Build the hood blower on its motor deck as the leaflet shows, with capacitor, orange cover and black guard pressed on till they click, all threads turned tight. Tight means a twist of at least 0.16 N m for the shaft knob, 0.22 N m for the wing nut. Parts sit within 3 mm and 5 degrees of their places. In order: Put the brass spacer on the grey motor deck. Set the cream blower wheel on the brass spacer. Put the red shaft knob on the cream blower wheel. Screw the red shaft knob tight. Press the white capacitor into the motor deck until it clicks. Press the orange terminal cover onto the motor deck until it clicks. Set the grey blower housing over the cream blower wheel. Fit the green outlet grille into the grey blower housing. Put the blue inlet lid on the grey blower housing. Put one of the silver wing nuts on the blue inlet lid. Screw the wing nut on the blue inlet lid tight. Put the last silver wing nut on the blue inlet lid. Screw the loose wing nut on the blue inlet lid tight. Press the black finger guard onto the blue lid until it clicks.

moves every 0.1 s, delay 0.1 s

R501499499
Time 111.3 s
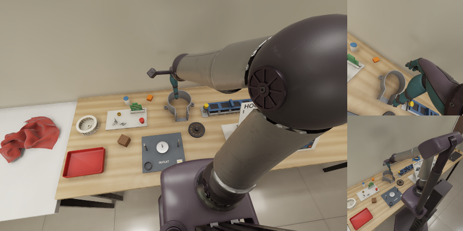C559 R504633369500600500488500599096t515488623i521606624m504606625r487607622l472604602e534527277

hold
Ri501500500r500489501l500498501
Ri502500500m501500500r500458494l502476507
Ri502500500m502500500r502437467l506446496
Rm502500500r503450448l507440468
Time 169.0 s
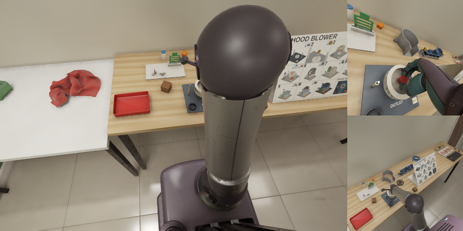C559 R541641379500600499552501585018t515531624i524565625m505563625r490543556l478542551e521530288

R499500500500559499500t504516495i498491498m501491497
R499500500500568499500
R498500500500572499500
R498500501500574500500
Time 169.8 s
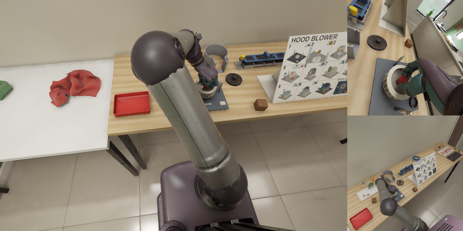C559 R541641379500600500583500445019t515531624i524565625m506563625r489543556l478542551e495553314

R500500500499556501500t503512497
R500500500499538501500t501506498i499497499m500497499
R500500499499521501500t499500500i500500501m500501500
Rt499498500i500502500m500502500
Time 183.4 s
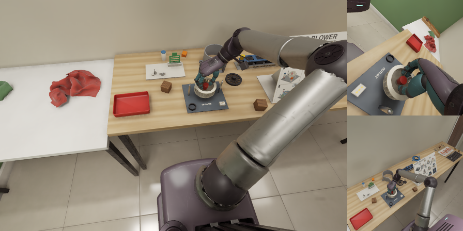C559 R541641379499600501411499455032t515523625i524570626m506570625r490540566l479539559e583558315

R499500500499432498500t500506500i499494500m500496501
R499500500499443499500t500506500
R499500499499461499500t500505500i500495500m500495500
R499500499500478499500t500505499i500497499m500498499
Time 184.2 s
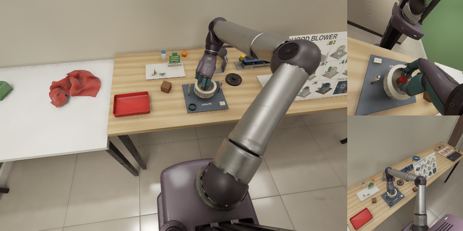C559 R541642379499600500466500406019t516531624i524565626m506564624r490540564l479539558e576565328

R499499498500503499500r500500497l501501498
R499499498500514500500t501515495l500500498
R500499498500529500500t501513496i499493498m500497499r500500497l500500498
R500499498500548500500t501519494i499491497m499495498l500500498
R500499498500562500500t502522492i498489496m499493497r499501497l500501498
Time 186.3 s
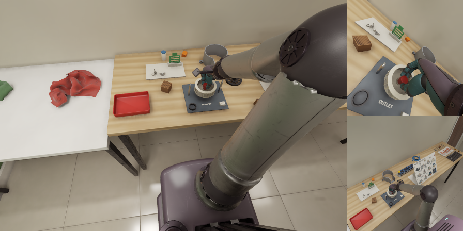C559 R541642379500600500490500600016t511532623i524562625m508564624r490543556l478542551e546529288

R499499499500521500500t515550467m497474486
R499499499500520500500
R499499499500520500500
R499499499500520500500e465503501
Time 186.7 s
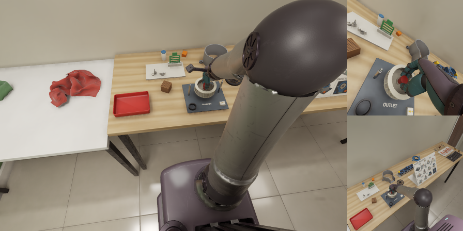C559 R541642379500600500514500599016t513532624i524563625m506563624r490543556l478542551e535529288

R499499499500520500500e469503501
R499499499500520499500e473504501
R499500499500525499500
R499500499500535499500i495471487m500476487
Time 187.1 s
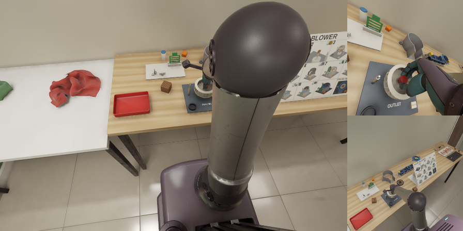C559 R541642379500600500536500593016t515532624i524563625m505562624r490543556l478542551e524530288

R498499500500545499500
R498499500500549499500
R498499501500547499500i494470485m501479488e459519517
R498499501500543500500
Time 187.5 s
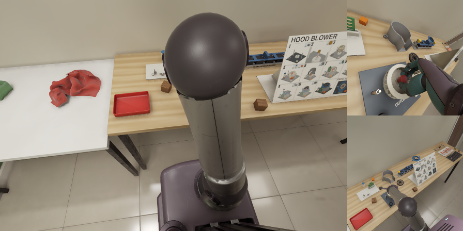C559 R541642379500600499572500569015t517532624i526564625m504561624r490543556l478542551e510534291

R498499501500539500500
R499499500500538500500
R499499499500537500500
R500499499500538500500
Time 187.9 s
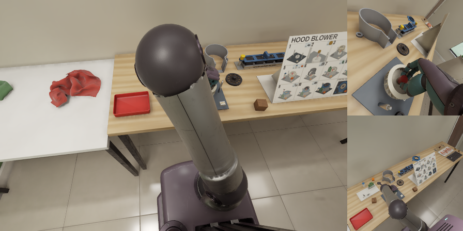C559 R541642379500600500596500530015t513533623i524564625m502561624r490543556l478542551e500540297

R500499499500538500500
R500499499499538500500
R500499498499538501500
R500499498499531501500t518548468i495470485m503477487
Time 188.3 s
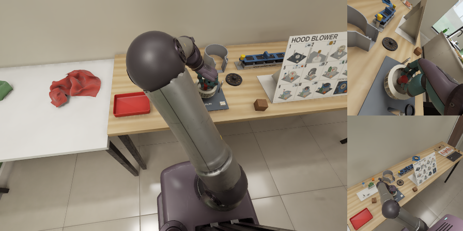C559 R541642379501600500599499488014t509534623i524563625m502562624r490543556l478542551e495547304

hold
hold
Rt523547468i494471485m501474486
R499499497500502501500
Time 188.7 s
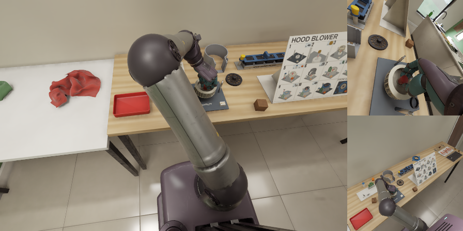C559 R541642379501600500593499464012t505535622i526561624m504563624r490543556l478542551e493551310

Rt524547468
hold
Rt519536482i494478490m500482491
Rt505512497i498493498m499495498
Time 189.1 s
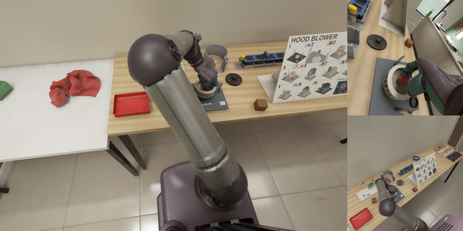C559 R541642379501600500593499463014t507534622i523563625m506562624r490543556l478542551e493551310

R499500499t499499499i502499499m499502500
Rt499498499i504500499m499504500
Rt499494499i502502499m500506500r500500501
Rt504488501i500506500m501510501r500499502l500500503
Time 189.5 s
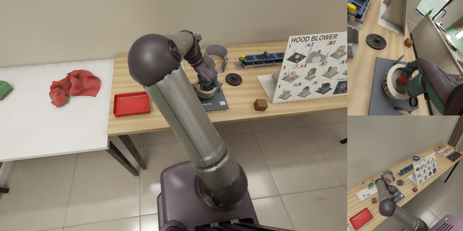C559 R541642379500600500592500462019t506532622i525567625m505565624r490543556l478542551e494551310

Rt506491502i499507500m501506501r500498506l500499504
Rt507496502m501501501r500499504l501498506
Ri499499500r500498506l500499503
Rr500499505l500500502
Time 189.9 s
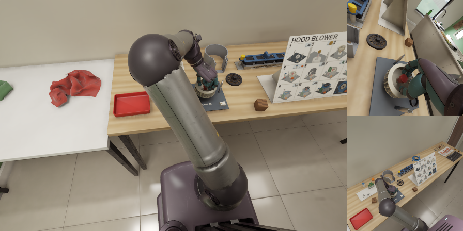C559 R541642379500600500592500462035t512523624i524574625m506571625r490541561l478540556e494551310

Rt502501500r500499503l500500502
R503499500r500500502
Rt501500500
hold
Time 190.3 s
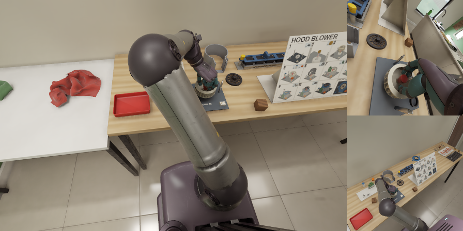C559 R541642379500600500592500462032t515523624i524571625m506570625r490540565l478540558e494551310

Rl500499501
hold
Rl501499501
hold
R501494499
R501484499t500498500i500502500m500502500
R496474507500494500500t500495501i500504501m500505500
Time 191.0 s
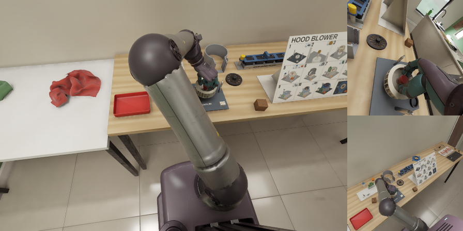C559 R541642379500600499592500462032t515523624i524570625m506570625r490540566l479539560e494551311

R487467518500483500500
R476469533500471500500t500497500
R467476545500460500500
R462485553500453500500
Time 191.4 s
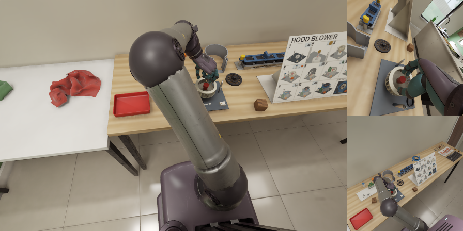C559 R538633384500600499597500476041t515519625i524574626m506575625r490540566l479539560e495548307

R459492556500450500500
R459496557501449500500
R459498557501449500500
R458499558501448501500
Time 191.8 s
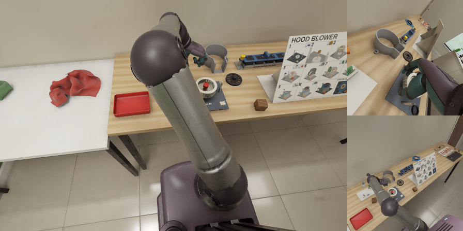C559 R525629402500600499596500530041t515518624i524574626m506575625r490540566l479539560e496548308

R458499558501448501500
R459500558501449501500
R459501557501449500500
R459503557501449501500
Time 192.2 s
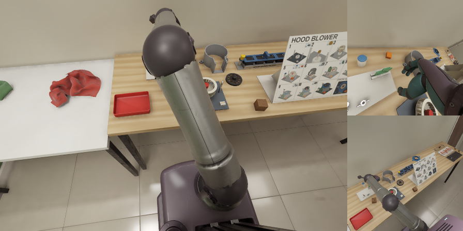C559 R511629421501600499563501578041t515518624i524574626m506575625r490540566l479539560e502549314

R460506556501450501500
R465511551501455501500
R472516542501463501500
R481518529501474502500
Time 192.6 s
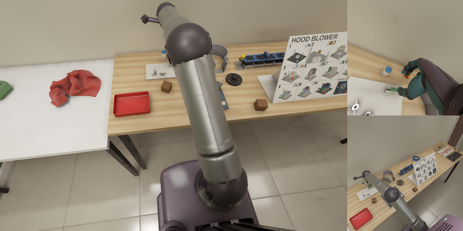C559 R497631440502600499512501599041t515518624i524574626m506575625r490540566l479539560e512556328

R490516516501485502500
R496512507
hold
hold
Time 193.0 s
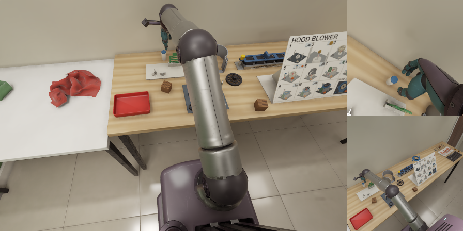C559 R491636447501600500488500599041t515518624i524574626m506575625r490540566l479539560e517564336

hold
hold
hold
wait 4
R497508500500499500500
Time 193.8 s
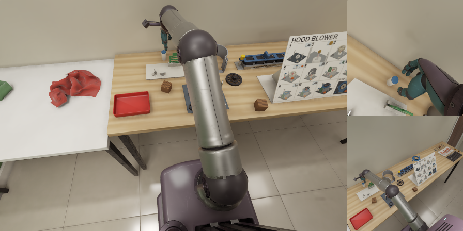C559 R491637448500600500488500599041t515518624i524574626m506575625r490540566l479539560e518565336

R494516501
R492524501
R493526500
R496525500
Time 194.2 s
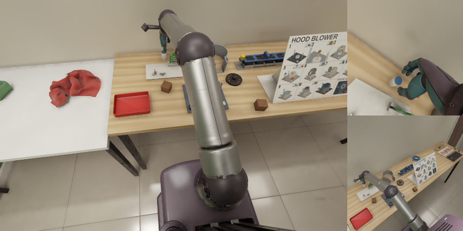C559 R489642448501600500487500599041t515518624i524574626m506575625r490540566l479539560e517567338

R499523499
R501520499
R501515499
R501509499
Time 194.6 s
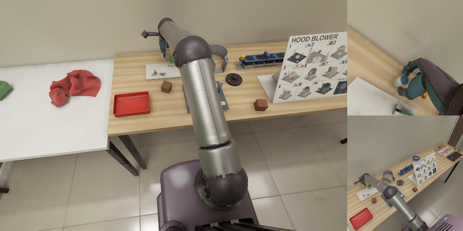C559 R488650448501600500487500599041t515518624i524574626m506575625r490540566l479539560e515570339

hold
hold
Rt500507500i500493500m500494500
Rt500511500m500489500
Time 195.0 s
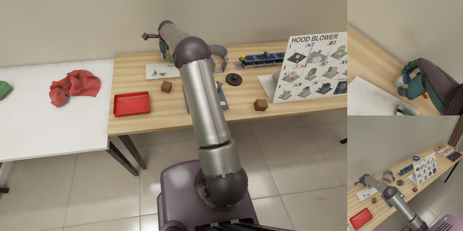C559 R488652448501600500487500599041t515519624i524574626m506575625r490540566l479539560e515571340

Rt500505500i500493500m500495500
Rt500504500i500495500m500494500
Rt501503499i499496499m500497499
Rt502519494i498489496m500490496r500500498l500501498
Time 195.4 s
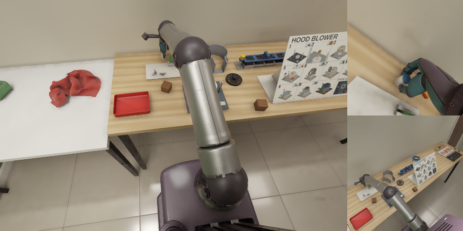C559 R488652448501600500487500599024t515526624i524566626m506566626r490540566l479539560e515571340

Rt504534486i497482493m499484492r500500497l500500497
R501496499t504538483i497480493m499482492
R501492499t504536484r500500497l501500497
R501486499t504534485i498481493m500484493r500500497
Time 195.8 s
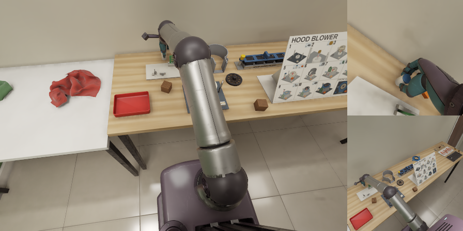C559 R488651448501600500487500599019t515530623i523564625m506564624r490540563l479539557e515571340

R501483499t504529488i498484494m500486494l501501498
R501483499t503523492i498487496m500489496r500500497l500500498
R501486499t502517495i498491497m500492497l500500498
Rt501513497i499492498m500494498r499500497l500500498
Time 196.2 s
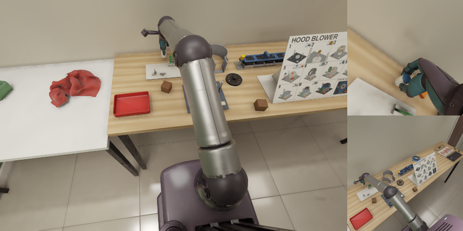C559 R488647448501600500487500599020t515530624i524564625m506564625r491540560l479540554e515569339

Rt501510497i499494498m500495498r499501498l500501498
Rt501509498i499495499m500496499
Rt501508498m500497499r500501499l500501499
Rt501511497i499494498m500495498r500501499l500501499
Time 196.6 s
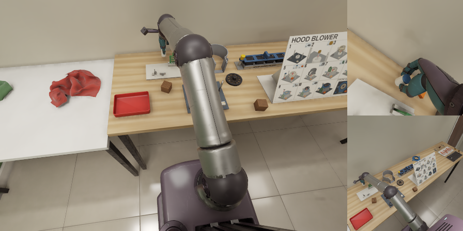C559 R488645448501600500487500599021t515528624i524565626m506564625r490541557l479540552e516569338

Rt501513497i499493498m500494498
R501494499r500502499
R502485498t502517495i499492497m499493497
R503471495500502500500
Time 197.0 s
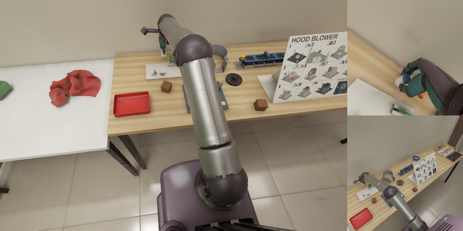C559 R488644448501600500487500599021t515528624i524564625m506564625r490543556l478541551e516568338

R506457488500506500500t502515496i499492498
R510450477500513500500t502517495i499491498m500493497
R515448462500521500500t502519494i498490497m500492497
R520456449500528500500
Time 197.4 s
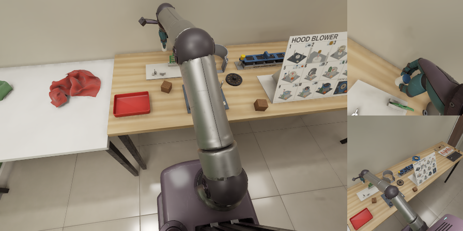C559 R490632444500600500496500600020t515529624i524564625m506564625r490543556l478541551e515562334

R526467439500534500500t501517495i498491497
R529480433500538500500m500493497
R531490430500541500500
R531495428499542499500
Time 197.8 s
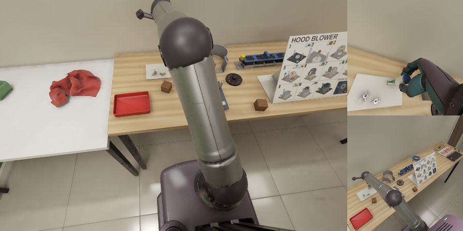C559 R498621425500600500533500594020t514529624i524564625m506564625r490543556l478541551e508547316

R531498428499542499500
R531499428499542499500
R531500428499542499500
R531500428499542499500
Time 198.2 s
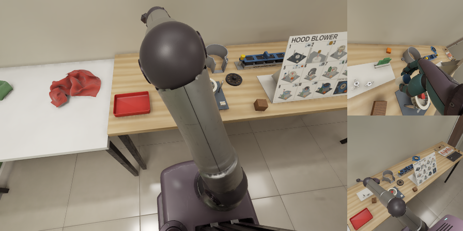C559 R507621402500600500573500569020t514529624i524564625m506564625r490543556l478541551e503540299

R530501428499541499500
R530505429499541500500
R530512429499540500500
R528522434498538500500
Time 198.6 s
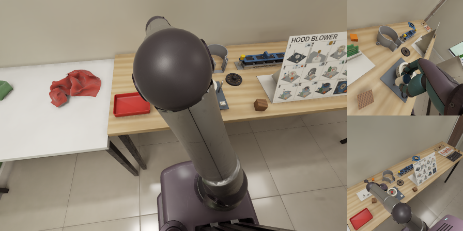C559 R517622379499600500596501529020t514529624i524564625m506564625r490543556l478541551e503536288

R524535442498534499500
R519543455498526499500
R513545470499517499500
R508538483500510500500
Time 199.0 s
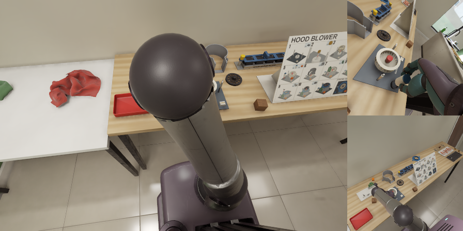C559 R524633361499600499600501493020t514529624i524564625m506564625r490543556l478541551e502535284

R504527492
R502516496
R502508498
hold
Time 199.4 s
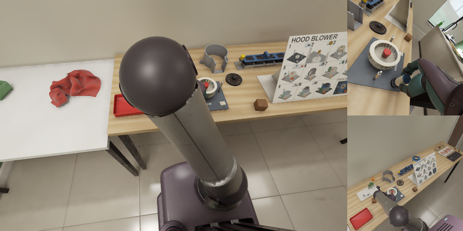C559 R525642358499600499599501487020t514529624i524564625m506564625r490543556l478541551e498538287

hold
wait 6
R501505499
R501511500499500501500
R501513499
